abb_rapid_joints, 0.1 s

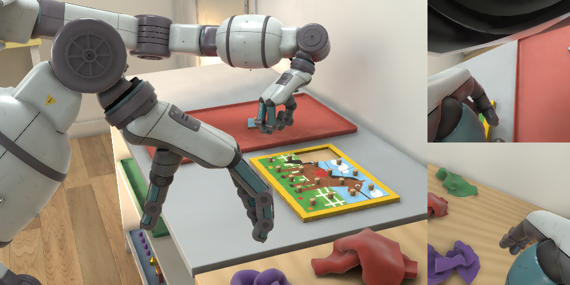R joints 63 54 -7 118 53 -98 27, 681 -397 263, 0 0 -100, 100 0 0, 119, tips 21 -14 152, 30 130 154, 6 130 155. L joints 91 43 -57 60 102 -109 -113, 757 389 49, -2 -3 -100, 64 77 -4, 9, tips 24 -37 133, 26 -79 135, 9 -54 92. Torso joints 410. Base. Camera 787 -1026 654, -13 90 -41, 99 12 -4
T_ROB_R: MoveAbsJ [62.7,53.7,-7.4,118.5,52.9,-97.7,27.2], vmax, fine, tool0;
T_ROB_R: g_MoveTo 119.0;
T_ROB_R: Set_thumb [21.3,-13.5,151.9];
T_ROB_R: Set_index [30.0,129.6,153.6];
T_ROB_R: Set_middle [5.7,130.2,154.5];
T_ROB_L: MoveAbsJ [91.3,43.4,-56.8,60.0,101.9,-108.5,-113.2], vmax, fine, tool0;
T_ROB_L: g_MoveTo 9.1;
T_ROB_L: Set_thumb [24.4,-37.3,133.2];
T_ROB_L: Set_index [26.1,-79.2,135.1];
T_ROB_L: Set_middle [8.8,-54.4,92.3];
Set_torso [410.2];
Set_base [0.0,0.0,0.0];

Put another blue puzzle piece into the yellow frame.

T_ROB_R: MoveAbsJ [62.8,53.7,-7.5,118.5,52.8,-97.8,27.2], vmax, fine, tool0;
T_ROB_L: MoveAbsJ [90.4,47.8,-56.8,60.7,103.5,-108.1,-114.3], vmax, fine, tool0;
T_ROB_L: g_MoveTo 9.3;
T_ROB_L: Set_thumb [24.6,-37.3,133.0];
T_ROB_L: Set_index [26.7,-79.5,135.1];
T_ROB_L: Set_middle [8.8,-54.8,92.2];
Set_base [0.0,-0.1,0.0];
